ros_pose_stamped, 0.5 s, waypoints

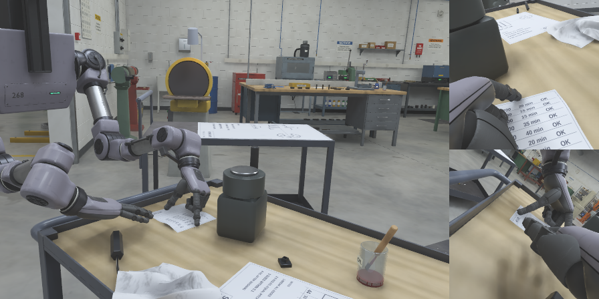R 584 -118 838, 5 22 -97, 22 95 22, 28, tips 55 104 74, 30 141 100, 5 153 102, -20 145 97, -44 121 87. L 639 78 845, -11 -41 -91, -99 15 6, 85, tips 16 18 121, 28 -121 117, 5 -44 75, -11 -40 66, -27 -38 60. Base. Camera 1282 -643 1267, -56 80 -23, 81 58 3
right_pose: {position: {x: 0.5843, y: -0.1179, z: 0.8377}, orientation: {x: 0.112, y: 0.987, z: 0.112, w: 0.012}}
right_gripper: {position: 0.0282}
right_thumb: {thumb_x: 0.0551, thumb_y: 0.1039, thumb_z: 0.0743}
right_index: {index_x: 0.0299, index_y: 0.1406, index_z: 0.1004}
right_middle: {middle_x: 0.0050, middle_y: 0.1534, middle_z: 0.1023}
right_ring: {ring_x: -0.0201, ring_y: 0.1445, ring_z: 0.0973}
right_little: {little_x: -0.0439, little_y: 0.1206, little_z: 0.0875}
left_pose: {position: {x: 0.6386, y: 0.0781, z: 0.8449}, orientation: {x: 0.642, y: -0.735, z: 0.118, w: 0.181}}
left_gripper: {position: 0.0852}
left_thumb: {thumb_x: 0.0163, thumb_y: 0.0177, thumb_z: 0.1205}
left_index: {index_x: 0.0276, index_y: -0.1213, index_z: 0.1167}
left_middle: {middle_x: 0.0050, middle_y: -0.0438, middle_z: 0.0746}
left_ring: {ring_x: -0.0113, ring_y: -0.0399, ring_z: 0.0661}
left_little: {little_x: -0.0270, little_y: -0.0376, little_z: 0.0596}
base: {forward: 0.0000, left: 0.0000, turn_left: 0.000}

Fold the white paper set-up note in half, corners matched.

right_pose: {position: {x: 0.5824, y: -0.1184, z: 0.8375}, orientation: {x: 0.116, y: 0.987, z: 0.112, w: 0.014}}
right_gripper: {position: 0.0279}
right_index: {index_x: 0.0301, index_y: 0.1431, index_z: 0.0970}
right_middle: {middle_x: 0.0050, middle_y: 0.1534, middle_z: 0.1024}
right_ring: {ring_x: -0.0199, ring_y: 0.1446, ring_z: 0.0972}
right_little: {little_x: -0.0446, little_y: 0.1221, little_z: 0.0852}
left_pose: {position: {x: 0.6358, y: 0.0767, z: 0.8390}, orientation: {x: 0.642, y: -0.736, z: 0.120, w: 0.180}}
left_gripper: {position: 0.0679}
left_thumb: {thumb_x: 0.0130, thumb_y: 0.0124, thumb_z: 0.1227}
left_index: {index_x: 0.0267, index_y: -0.1103, index_z: 0.1227}
left_middle: {middle_x: 0.0050, middle_y: -0.0433, middle_z: 0.0748}
left_ring: {ring_x: -0.0111, ring_y: -0.0399, ring_z: 0.0660}
left_little: {little_x: -0.0271, little_y: -0.0380, little_z: 0.0607}
base: {forward: 0.0000, left: 0.0001, turn_left: 0.000}
